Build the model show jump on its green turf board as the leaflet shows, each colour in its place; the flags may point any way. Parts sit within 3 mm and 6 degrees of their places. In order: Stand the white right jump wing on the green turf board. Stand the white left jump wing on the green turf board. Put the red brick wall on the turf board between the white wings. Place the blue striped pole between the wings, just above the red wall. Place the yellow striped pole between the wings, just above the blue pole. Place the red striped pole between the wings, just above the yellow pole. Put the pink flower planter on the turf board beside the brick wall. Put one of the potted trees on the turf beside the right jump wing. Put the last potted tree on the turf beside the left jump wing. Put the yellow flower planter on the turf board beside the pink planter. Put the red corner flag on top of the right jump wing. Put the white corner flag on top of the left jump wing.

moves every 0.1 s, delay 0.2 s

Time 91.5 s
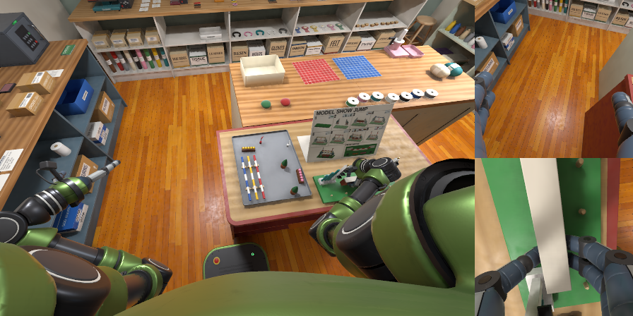C559 R641709343508600495512494401017t500482645i512516646m488516647e573653272 L386625312473558577594500533126t500575645i512426647m488426647e436657238

R499504500
R499506499
R500507499
R500508499
R500508499
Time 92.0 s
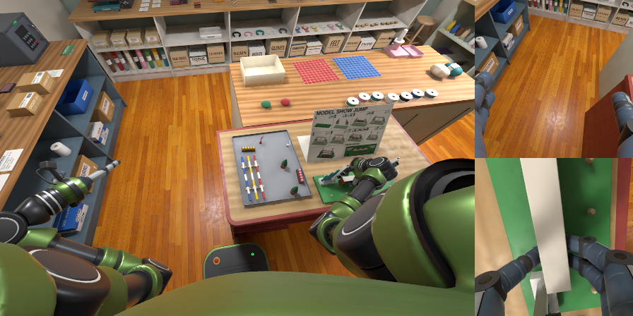C559 R641712345508600495512494401017t500482645i512516646m488516647e574653272 L386625312473558577594500533126t500575645i512426647m488426647e437657239

hold
R500502499
hold
hold
Rt500511496i500492497m500488495
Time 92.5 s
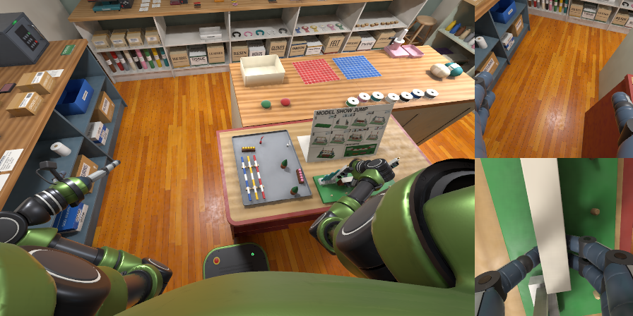C559 R641714345508600495512494401017t500482645i512516646m488516647e574653272 L386625312473558577594500533126t500575645i512426647m488426647e437657238

Rt500504499i500497499m500496499
Rt500499500i500501500m500501500
Rt500498500i500502500m500502500
Rt500497500i500504500m500503500
Rt500496500i500504500m500504500
Rt500490500i500509500m500510500
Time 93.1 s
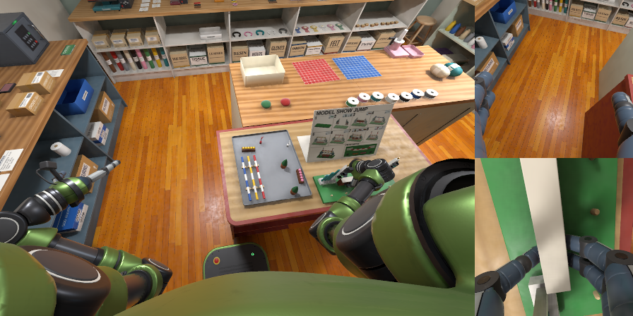C559 R641714345509600495512494401020t500480645i512517646m488518647e574653272 L386625312473558577594500533126t500575645i512426647m488426647e437657238

Rt500492500i500508500
hold
Rm500503499
Ri500502500
hold
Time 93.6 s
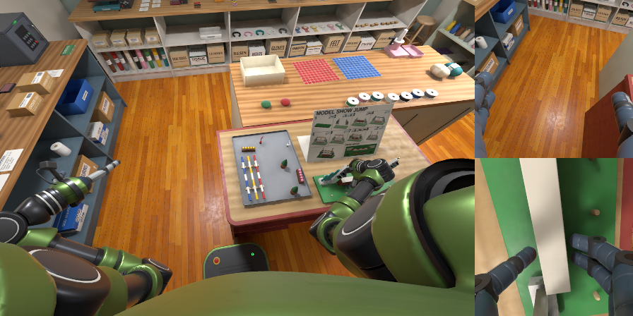C559 R641714345509600495512494401038t500471645i512526646m488527647e574653272 L386625312473558577594500533126t500575645i512426647m488426647e437657238

hold
R500495499
R500489499
R500480499
R500472499t500504500i500496500m500496500
R499459499t500505500i500490500m500490500
R499447499i500496500m500495500
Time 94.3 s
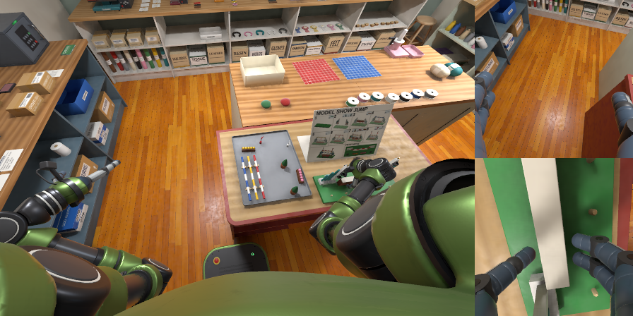C559 R641711345509600495512494401040t500471645i512528646m488528646e574653272 L386625312473558577594500533126t500575645i512426647m488426647e436657238

R497437500500498500500t500505500i500496500m500495500
R495432500500496500500t500505500i500497500m500496500
R489433501500494500500t500505500
R482437502500492500500t500503499i500497499m500497499
R475447504500490499500t500501500i500498500m500499500
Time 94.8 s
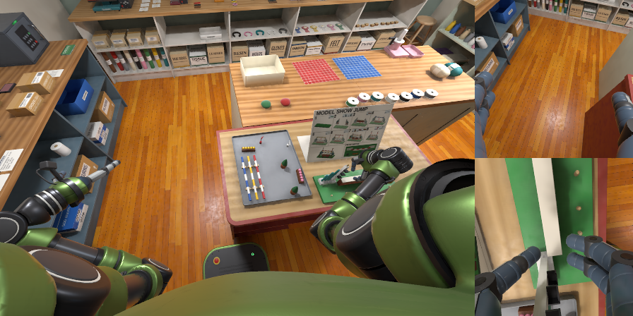C559 R640691345509599496513495401027t500477645i512521646m488521646e575652273 L386625312473558577594500533126t500575645i512426647m488426647e437657239

R469456506500489499500t500505498i500496499m500496499
R462468507501487499500t500499501i500501501m500501501
R454478508501485499500t500504499i500498499m500497499
R445489508501482499500t500498501i500501501m500502501
R438498508501480499500
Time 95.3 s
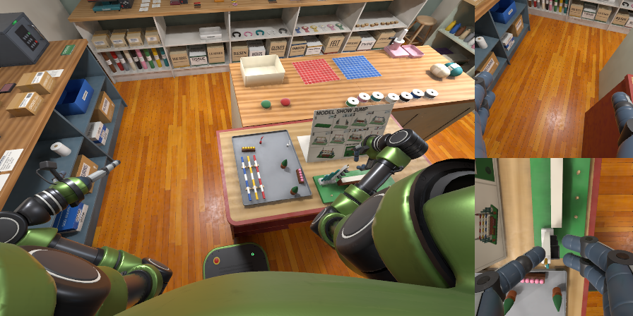C559 R631670347511599498527495404018t500482644i512517646m488517646e575652276 L386625312473558577594500533126t500575645i512426647m488426647e437657238

R434507506502479499500
R432514505502477499500m500501500
R432519503502477499500
R433523502502476499500
R434526500502476499500
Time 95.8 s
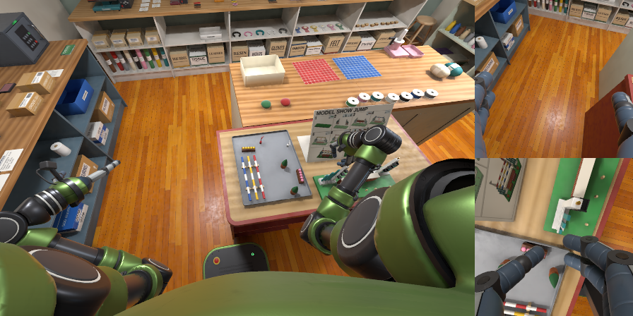C559 R604670351514599504555496416021t500481645i512518647m488518647e563655269 L386625312473558577594500533126t500575645i512426647m488426647e437657238

R434528500501476499500
R435529499501476499500
R435528499501477500500
R435528498501477500500
R434528498501476500500
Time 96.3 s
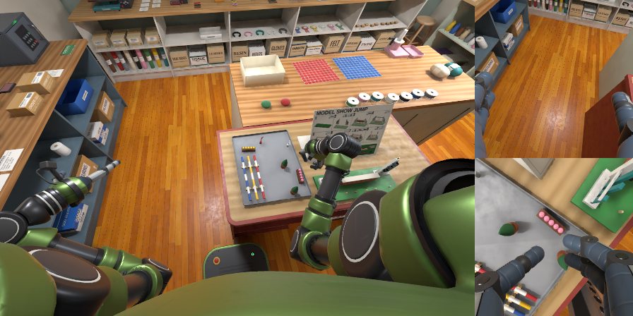C559 R579679351514599510577495436021t500481645i512518647m488519647e556657261 L386625312473558577594500533126t500575645i512426647m488426647e437657239

R434527498500476499500
R434526498500476499500
R434526499500476499500
R434525499500477500500
R434525499499477500500
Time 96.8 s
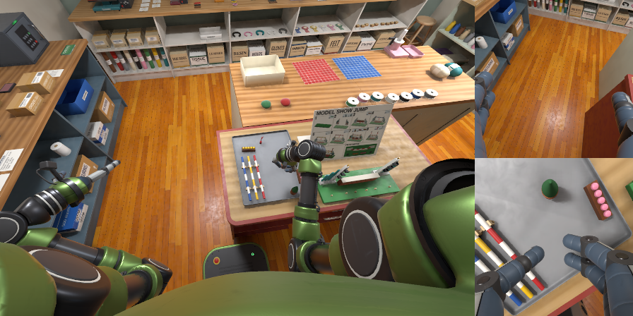C559 R552691351512598514594494465021t500481645i512518647m488519647e553657254 L386625312473558577594500533126t500575645i512426647m488426647e437657239

R435525500499477500500
R438524501499478499500
R443522501499479499500
R452518501500483499500
R463514501500487500500
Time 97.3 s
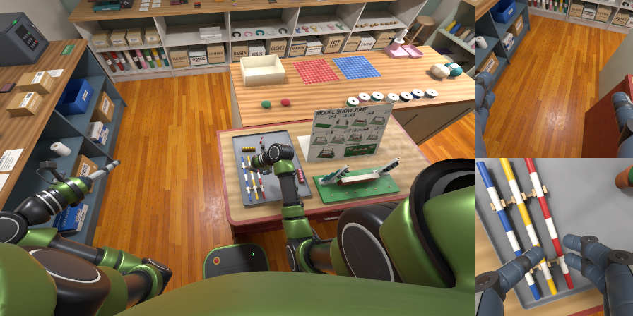C559 R523702351509598516600491500021t500481645i512518647m488519647e552657258 L386625312473558577594500533126t500575645i512426647m488426647e437657239

R477508500500492501500
hold
hold
R501500500
R501500500500500500500
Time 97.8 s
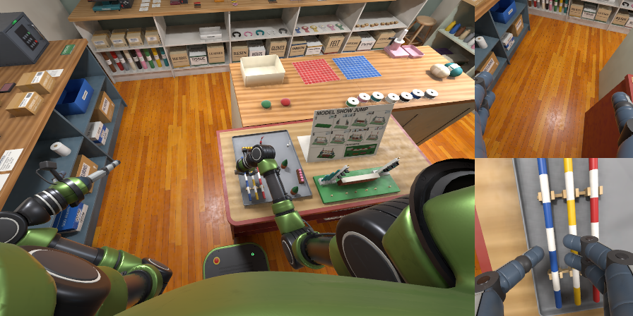C559 R511707351507598517598491515021t500481645i512518647m488519647e551657262 L386625312473558577594500533126t500575645i512426647m488426647e437657238

hold
R501508500
R502523500
R503532500
R502533499
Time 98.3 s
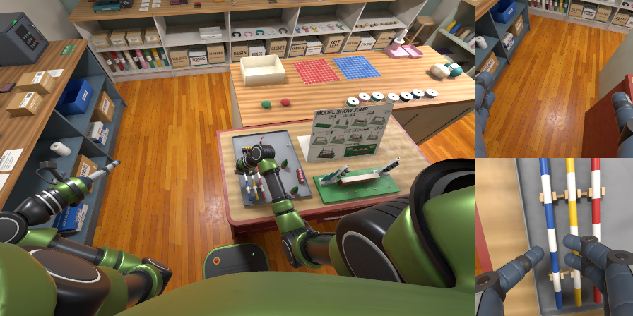C559 R511708351506598517598491515021t500481645i512518647m488519647e550657262 L386625312473558577594500533126t500575645i512426647m488426647e437657238

R502525499
R501518499
R501512499t500504500i500494500m500495500
R500508499
Rt500505500m500495500
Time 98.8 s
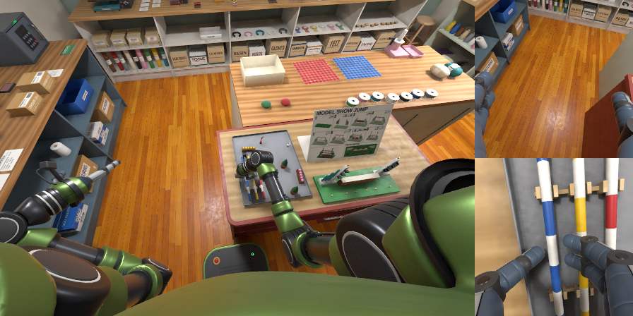C559 R511719352507598517598491515021t500481645i512518647m488519647e550657262 L386625312473558577594500533126t500575645i512426647m488426647e437657238

Rt500505500i500494500m500495500
Rt500504500i500494500m500495500
Rt500499500i500499500m500495500
Rt500501499i500497498m500499499
Rt500505498i500495497m500497498
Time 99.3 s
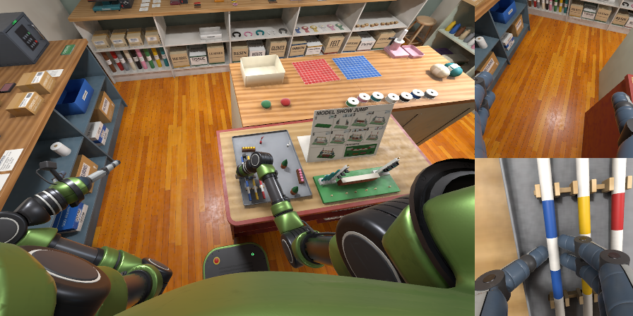C559 R511721352506598517598491515009t500486646i512512648m488512647e550657263 L386625312473558577594500533126t500575645i512426647m488426647e437657239

Rt500509497i500493497m500495498
R500497499t500510497i500492498m500494498
R500493499
R501488499t500508497i500492497
R501483499
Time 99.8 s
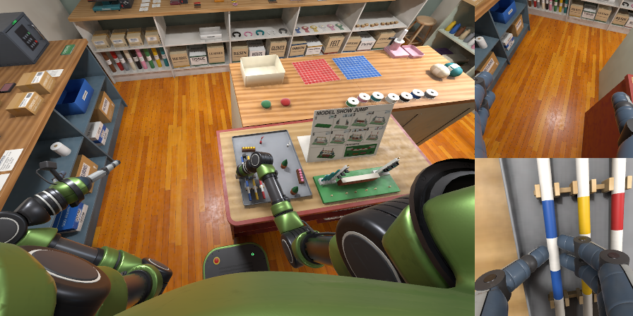C559 R511721352506598517598491515007t500487645i512512647m488512647e550657262 L386625312473558577594500533126t500575645i512426647m488426647e437657238

R501479499
R501477499
R501482499
hold
hold
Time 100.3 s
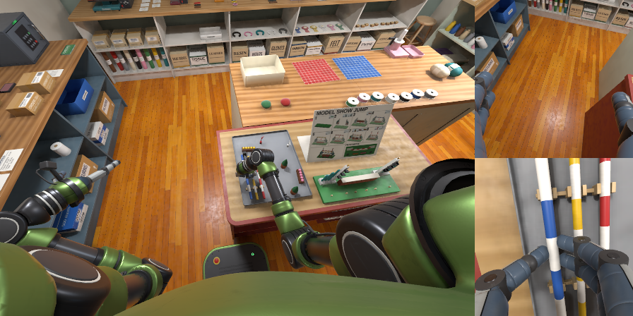C559 R511714351506598517598491515007t500487645i512511647m488512647e550657262 L386625312473558577594500533126t500575645i512426647m488426647e437657238

hold
R500499500
hold
R503496499500501500500
R508490497500503500500
R520483494500506500500
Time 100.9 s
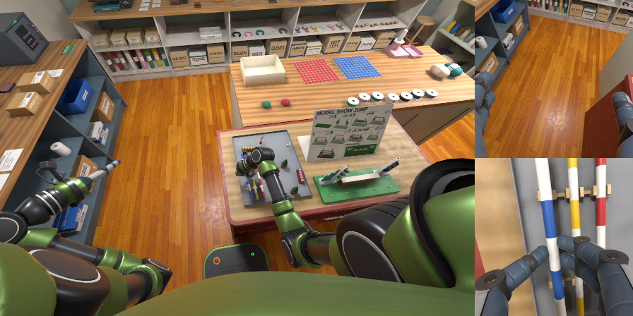C559 R511712352506598517598491515007t500487645i512511647m488512647e550657262 L386625312473558577594500533126t500575645i512426647m488426647e437657238

R534477491501509501500
R547473488501512501500
R557473485501515501500
R562473484501517501500
R565474484501519501500
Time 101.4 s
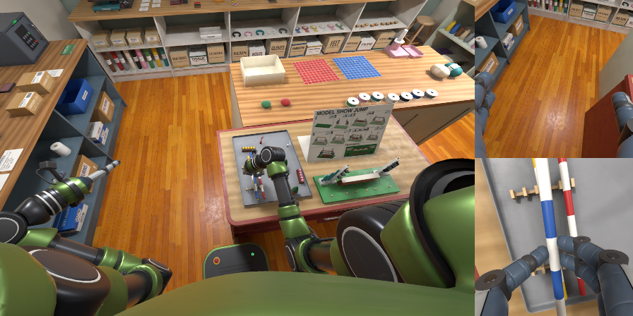C559 R522704349507598517600492504007t500487645i512511647m488512647e552657257 L386625312473558577594500533126t500575645i512426647m488426647e437657238

R565474484501520500500
R565474484501521500500
R565473485501521499500
R565472485500521499500
R565470486500520499500
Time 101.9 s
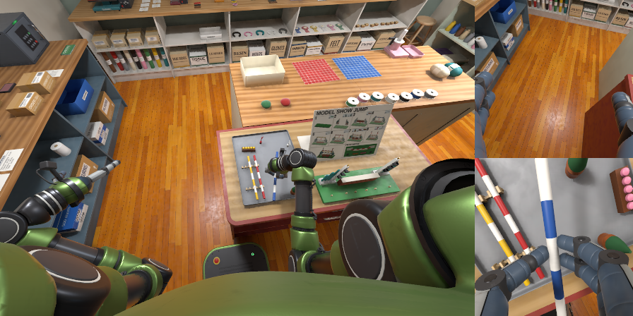C559 R548694343510598516597494478007t500487645i512511647m488512647e553657247 L386625312473558577594500533126t500575645i512426647m488426647e437657239

R565468486500520499500
R564467487500521499500
R563466488500521499500
R563466489500521499500
R564467489500521499500
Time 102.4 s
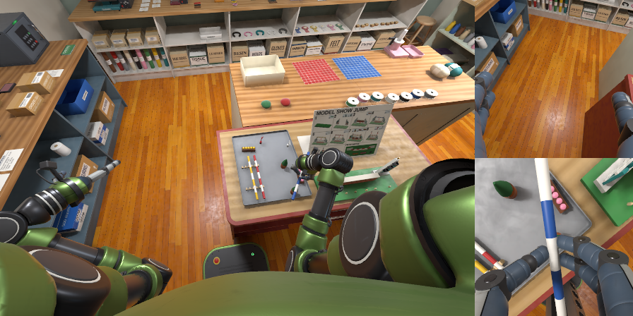C559 R574682338514598513587494451007t500487645i512511647m488512647e550657247 L386625312473558577594500533126t500575645i512426647m488426647e437657239

R566471489499521499500
R568477488499521499500
R569485488499521499500
R570494489499521499500
R569505492499521499500
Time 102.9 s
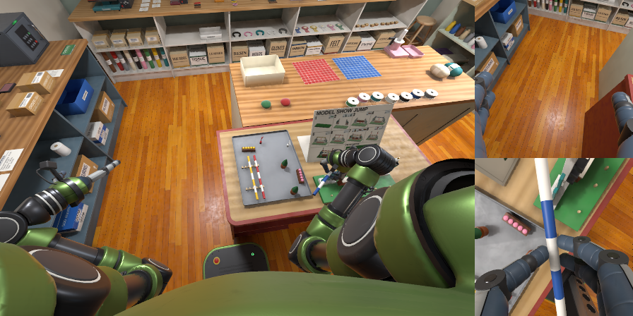C559 R600670334517598508569494428007t500487645i512511647m488512647e556657257 L386625312473558577594500533126t500575645i512426647m488426647e437657239

R568515496499521499500
R566523501499521499500
R564530506499520499500
R561535512499520499500
R558539516500520499500
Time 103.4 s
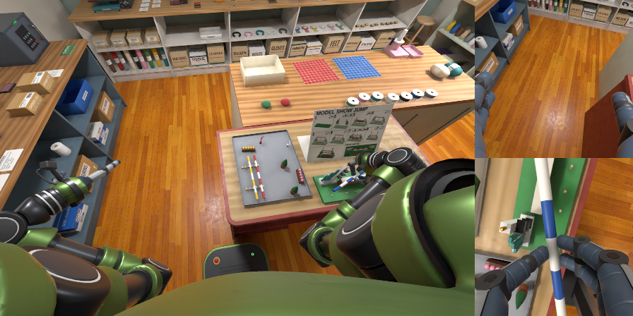C559 R630675332519598501543492410007t500487645i512511647m488512647e567655266 L386625312473558577594500533126t500575645i512426647m488426647e437657239

R553540519500518499500
R548540521500516499500
R540536520500513499500
R532530518500511499500
R521521513
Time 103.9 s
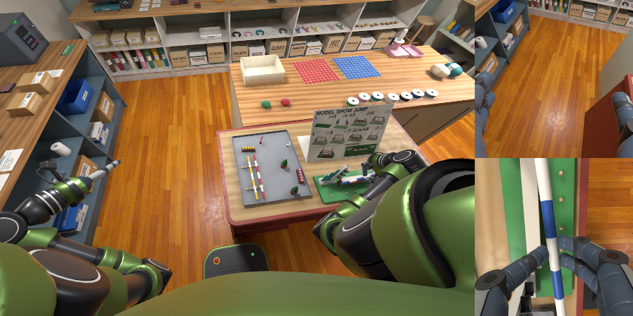C559 R652691340518598495519491402007t500487645i512511647m488512647e578651273 L386625312473558577594500533126t500575645i512426647m488426647e436657238

R511511508501504499500
hold
hold
hold
hold
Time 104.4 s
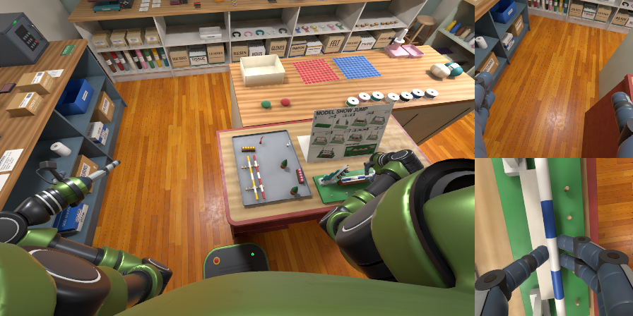C559 R657697343518598494513491401007t500487645i512511647m488512647e582649276 L386625312473558577594500533126t500575645i512426647m488426647e436657238

Ri500493498m500493497
hold
R500499500
hold
hold
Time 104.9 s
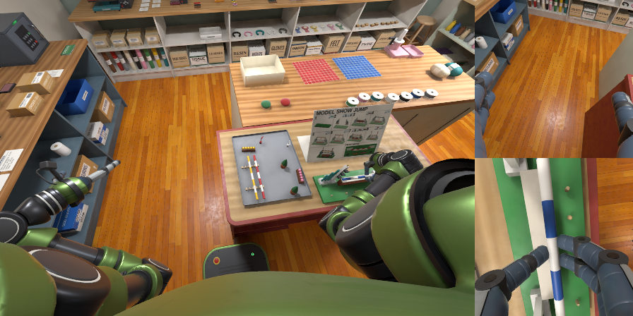C559 R657697343518598494513492401007t500487645i512511647m488511646e582649276 L386625312473558577594500533126t500575645i512426647m488426647e436657238

hold
R498501505500499498500
R497502511500498497500
R496502515
R496501514
R497502511
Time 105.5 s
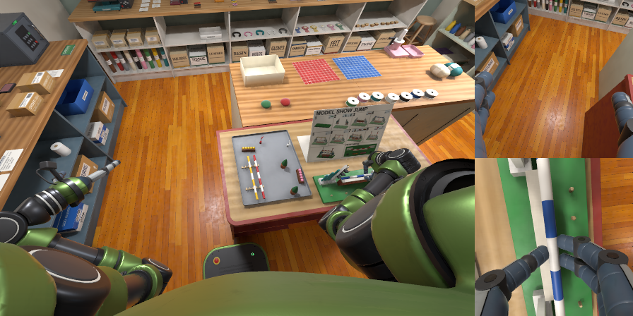C559 R657697346520598494514491401007t500487645i512511647m488511646e582649277 L386625312473558577594500533126t500575645i512426647m488426647e436657239

R498503507
R499504503
R499506501
R499506500
R499506499
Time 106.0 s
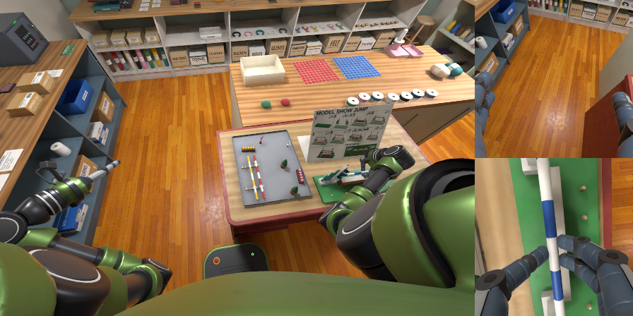C559 R656699350521598494514491401007t500487645i512511647m488511646e582649279 L386625312473558577594500533126t500575645i512426647m488426647e436657238

R500504499
R500503499
hold
hold
hold
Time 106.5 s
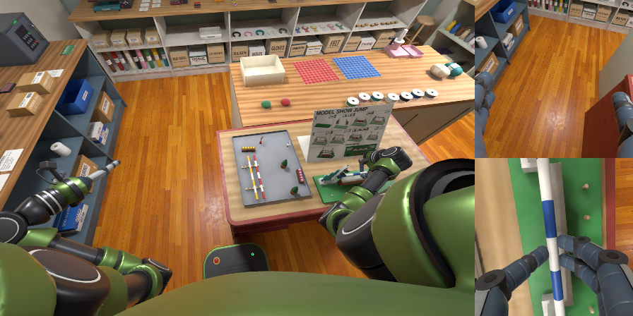C559 R656701350521598494514491401007t500487645i512511647m488511646e582649279 L386625312473558577594500533126t500575645i512426647m488426647e437657238

Rt500504499i500496499m500497499
Rt500501500i500499500m500499500
Rt500498500i500502500m500501500
Rt500497500i500503500m500503500
Rt500496500i500504500m500504500
Rt500495500i500507500m500506500
Ri500505499m500504500
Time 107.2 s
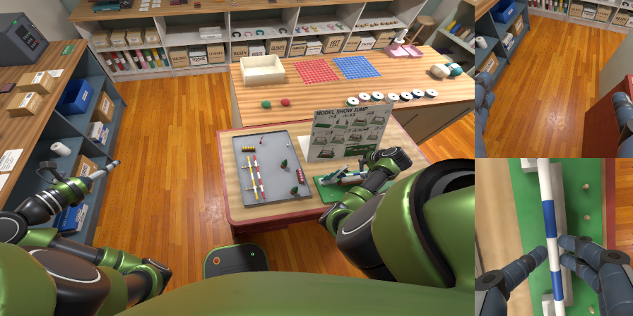C559 R656701350521598494514491401013t500484646i512514648m488514647e582649279 L386625312473558577594500533126t500575645i512426647m488426647e436657238

Rt500498500i500503499m500503500
hold
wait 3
R499494499
R499489499
R499480499
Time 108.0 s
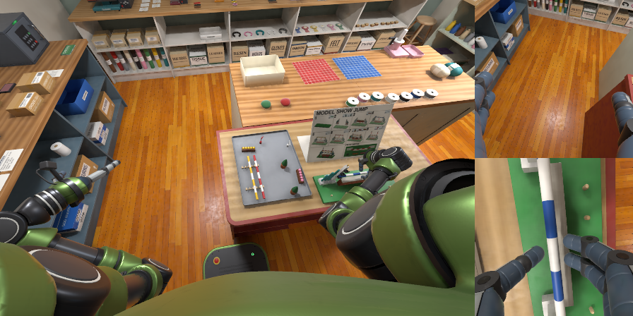C559 R656701350521598494514491401021t500481646i512519647m488518647e582649279 L386625312473558577594500533126t500575645i512426647m488426647e436657238

R499473499t500498500i500501500m500502500
R499464499500499500500
R497459499500498500500
R489456498500496500500
R479457498500492500500
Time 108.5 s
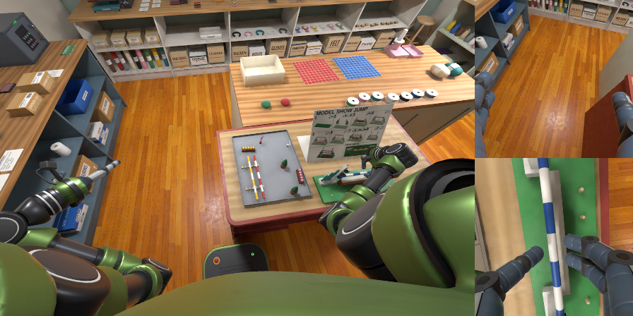C559 R656694350521598494514491401023t500479646i512519647m488519647e582648279 L386625312473558577594500533126t500575645i512426647m488426647e436657238

R464458498499488500500
R452459498499484499500
R441464498499481499500
R435471498499479499500
R431480499498478500500
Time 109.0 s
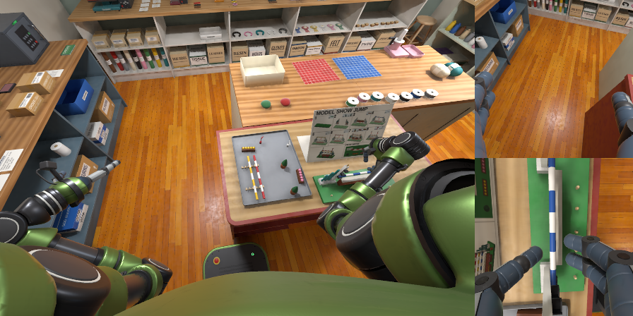C559 R646677350522597497526491404024t500479646i512520647m488520647e579649279 L386625312473558577594500533126t500575645i512426647m488426647e436657238

R429489499498478500500
R429499500498478500500
R429507500498478499500
R430514501498477499500
R431519501499477499500
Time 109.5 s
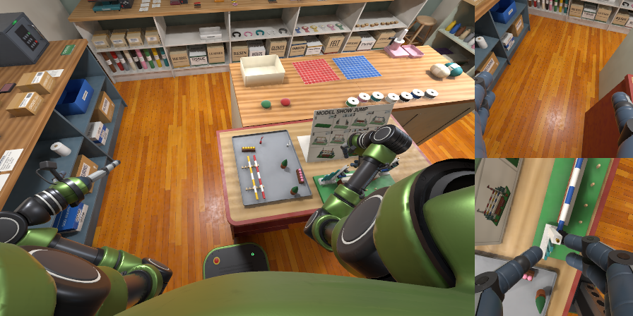C559 R620669350524597502553488416024t500479646i512520647m488520647e569653274 L386625312473558577594500533126t500575645i512426647m488426647e437657238

R432523501499477500500
R433526502499477500500
R434527503498477500500
R435528503498478499500
R435528504498478499500
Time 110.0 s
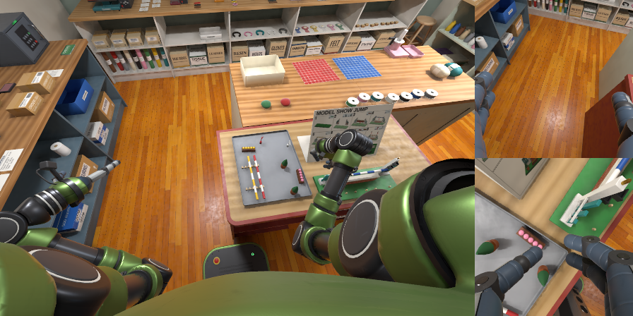C559 R592676350525597508577485437024t500479646i512520647m488520647e558656264 L386625312473558577594500533126t500575645i512426647m488426647e437657239

R435527504498478499500
R435525505498477499500
R434524506498477499500
R433522506498478499500
R433521506498478499500
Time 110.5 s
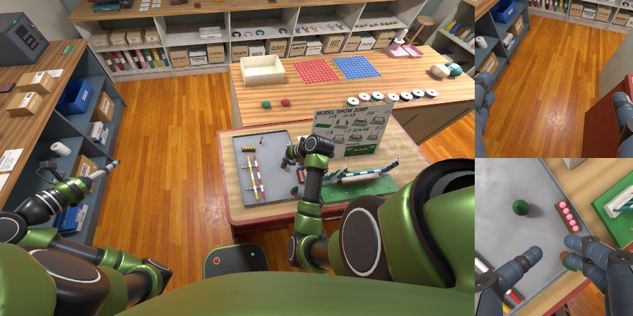C559 R565687352524596512592481465024t500479646i512520647m488520647e554657258 L386625312473558577594500533126t500575645i512426647m488426647e437657239

R433522504498479499500
R435523503499479499500
R440526499499481500500
R446527497499484500500
R457525495499488500500
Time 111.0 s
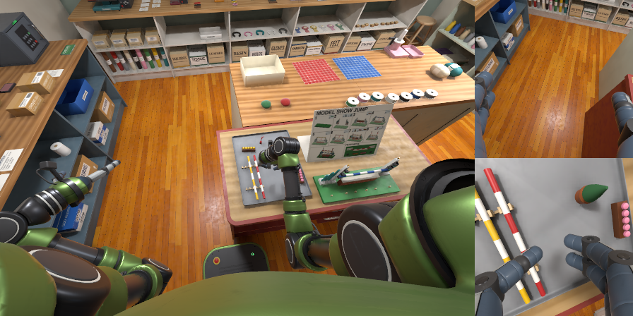C559 R538697355523596516597478495024t500479646i512520647m488520647e552657261 L386625312473558577594500533126t500575645i512426647m488426647e437657238

R468521494499492500500
R481514495500495500500
hold
hold
hold
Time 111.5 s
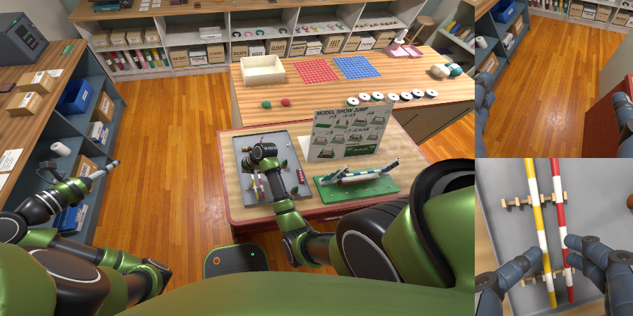C559 R521706353521596519597477511024t500479646i512520647m488520647e550657262 L386625312473558577594500533126t500575645i512426647m488426647e437657238

hold
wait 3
R502500499
hold
hold
hold
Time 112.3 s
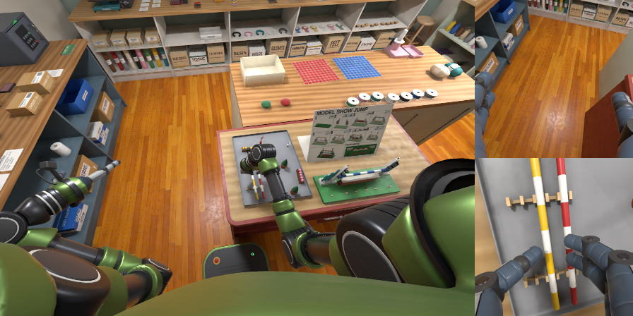C559 R520707353520596519597477512024t500479646i512520647m488520647e550657262 L386625312473558577594500533126t500575645i512426647m488426647e437657238

hold
R500514499
R500528499
R500534499
R500530499
R500521499
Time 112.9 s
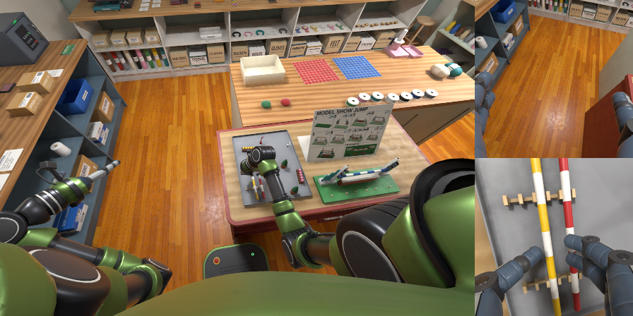C559 R520712353520596519597477512024t500479646i512520647m488520647e551657262 L386625312473558577594500533126t500575645i512426647m488426647e437657239

R500515499t500504500i500495500m500496500
R501509499t500505500m500495500
R501506499t500505500i500495500m500495500
Rt500505500i500494500m500495500
Rt500505500i500494500m500495500
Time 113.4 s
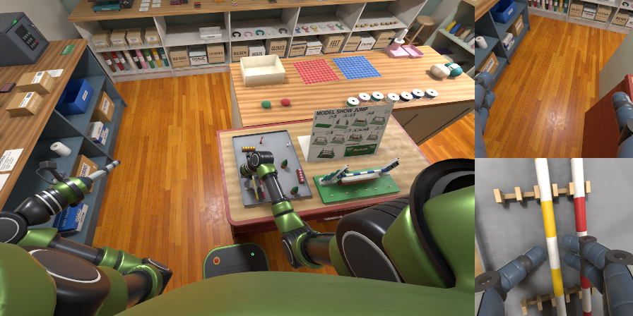C559 R520720353520596519597477512017t500482646i512516647m488517647e550657262 L386625312473558577594500533126t500575645i512426647m488426647e437657238

Rt500505500i500494500m500495500
Rt500501500i500499500m500495500
Rt500502499i500497499m500498499
Rt500505498i500495498m500496498
R501499499t500509497i500492497m500494497
R500496499t500509496
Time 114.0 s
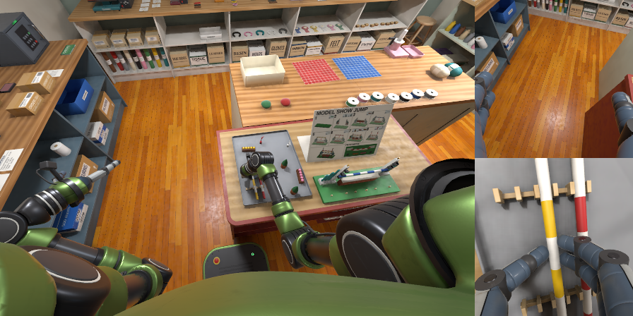C559 R520721353520596519597477512009t500486646i512512647m488513647e550657262 L386625312473558577594500533126t500575645i512426647m488426647e437657239

R500491499i500492497m500493498
R500485499
R501480499t500508497m500493497
R501477500
R501479499
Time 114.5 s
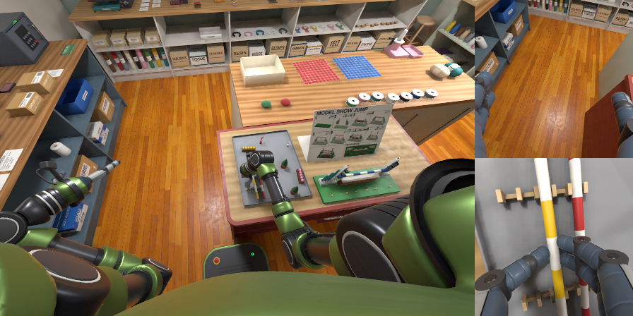C559 R520717353520596519597477512007t500487645i512511647m488512647e551657262 L386625312473558577594500533126t500575645i512426647m488426647e437657238

hold
hold
hold
hold
R505492499500502500500
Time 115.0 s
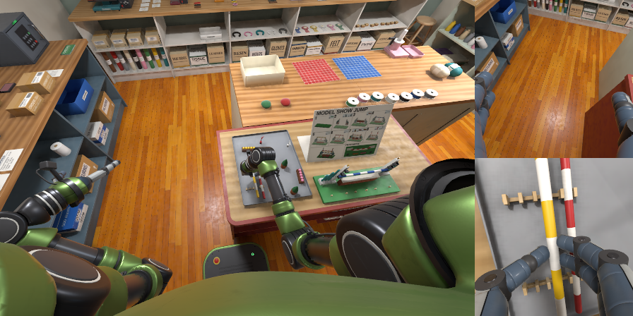C559 R520712353520596519597477512007t500487645i512511647m488512646e551657262 L386625312473558577594500533126t500575645i512426647m488426647e437657238

R513484497500504501500
R527476495501508501500
R540471492501512501500
R552469490501516501500
R560469489502519501500
R563470489502521501500
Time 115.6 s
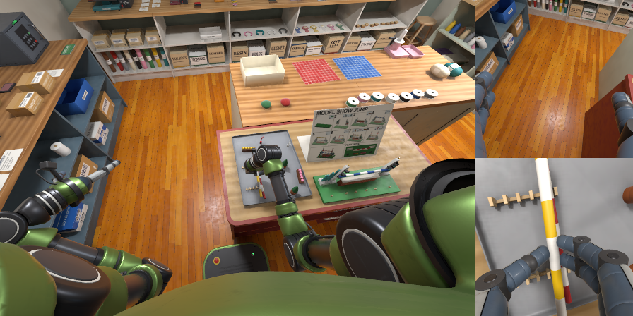C559 R526706352521596518597478505007t500487645i512511647m488512646e552657259 L386625312473558577594500533126t500575645i512426647m488426647e437657238

R565471489502522500500
R565471489501522500500
R566471490501522500500
R566471491501522500500
R566470492501523499500
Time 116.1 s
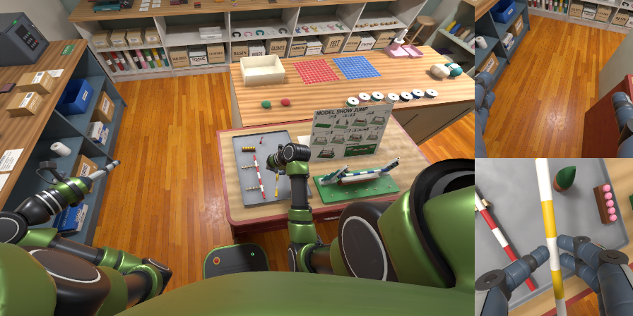C559 R554692348523596514595481474007t500487645i512511647m488512646e553657252 L386625312473558577594500533126t500575645i512426647m488426647e437657239

R565469493501523499500
R565468495501523499500
R565468496500523499500
R565468497500523499500
R566469497499523499500
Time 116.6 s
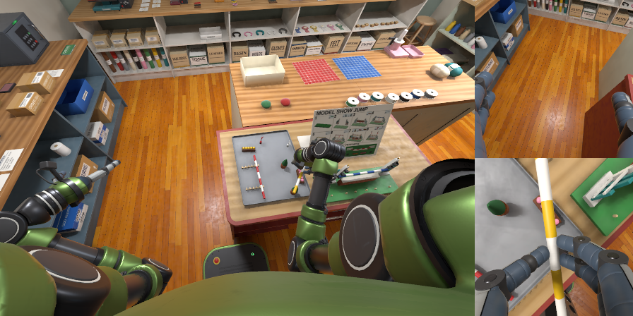C559 R578682345526596508584482449007t500487645i512511647m488512646e553657255 L386625312473558577594500533126t500575645i512426647m488426647e437657239

R567472496499523499500
R568477494499523499500
R569482492499523499500
R569490489499523499500
R570497487499523499500
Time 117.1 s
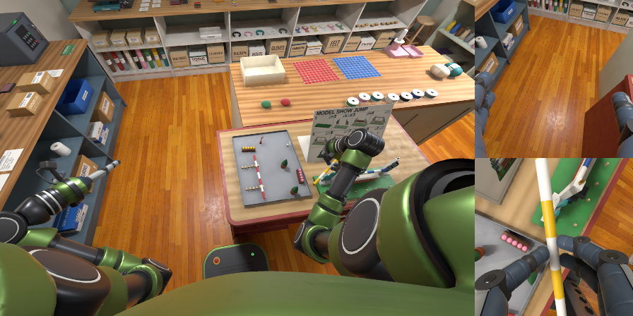C559 R607669343527596498560481423007t500487645i512511647m488512646e564655269 L386625312473558577594500533126t500575645i512426647m488426647e437657238

R569507487498522499500
R568515489498522499500
R565525494499520499500
R561532499499519499500
R554537505499516499500
